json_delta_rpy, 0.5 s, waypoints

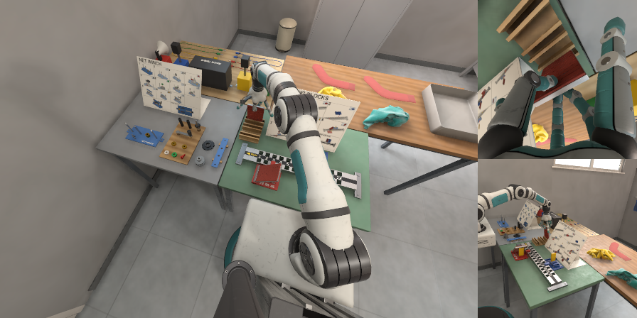R 739 323 157, 9 0 -100, 100 0 9, 10, tips 0 -13 145, 98 -32 141, 7 11 145, -7 11 145, -99 -33 140. Base. Camera 6 208 925, 44 13 -89, 29 -96 0

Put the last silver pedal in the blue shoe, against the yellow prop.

{"arm": {"position": {"x": -14.5, "y": -6.8, "z": 91.7}, "grip": 0.00, "thumb": {"thumb_x": 0.0, "thumb_y": 23.4, "thumb_z": -16.6}, "index": {"index_x": 1.4, "index_y": -0.4, "index_z": -0.9}, "middle": {"middle_x": -7.6, "middle_y": -17.5, "middle_z": -12.0}, "ring": {"ring_x": 7.0, "ring_y": -20.0, "ring_z": -13.0}, "little": {"little_x": -0.6, "little_y": -0.1, "little_z": -0.4}}, "base": {"forward": 0.1, "left": -0.1, "turn_left": 0.0}}
